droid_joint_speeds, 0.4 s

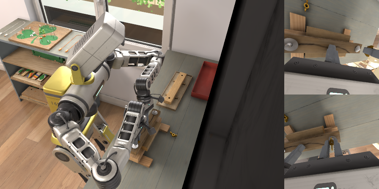R joints 92 36 -85 128 -85 94 101, 311 -93 149, 0 0 -100, -16 -99 0, 15. L joints 70 41 -76 137 -113 78 84, 320 36 115, 20 -40 -90, -19 -91 36, 0. Torso joints 391. Base. Camera 532 -759 1115, -20 69 -69, 96 28 0

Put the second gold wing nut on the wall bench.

[-0.08, -0.14, -0.06, -0.74, -0.17, -0.01, -0.61, 1.00, 0.24, -0.02, 0.19, -0.01, 0.41, 0.22, 0.01, 0.83, 0.001, 0.000, 0.000, 0.000]
